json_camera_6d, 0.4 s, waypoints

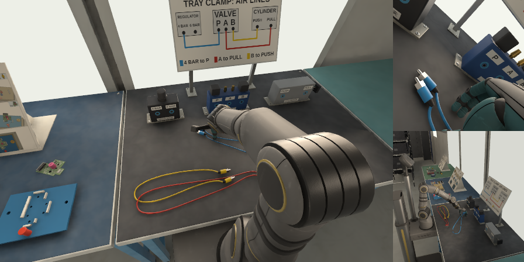R 72 10 711, 0 66 75, 15 -75 65, 29, tips 13 19 104, 18 60 105, 4 60 105. Base. Head -12 49. Camera 555, 0 -66 -75
{"arm": {"position": [0.072, 0.010, 0.711], "rotation": [-0.988, -0.114, 0.102, 0.152, -0.745, 0.649], "gripper": 0.029, "thumb": [0.013, 0.019, 0.104], "index": [0.018, 0.060, 0.105], "middle": [0.004, 0.060, 0.105]}, "base": [0.000, 0.000, 0.000], "head": [-0.208, 0.854]}

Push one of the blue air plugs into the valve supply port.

{"arm": {"position": [0.037, -0.001, 0.721], "rotation": [-0.989, -0.113, 0.100, 0.151, -0.746, 0.648], "gripper": 0.029, "thumb": [0.013, 0.019, 0.104], "index": [0.018, 0.060, 0.105], "middle": [0.004, 0.060, 0.105]}, "base": [0.000, 0.000, 0.000], "head": [-0.198, 0.854]}
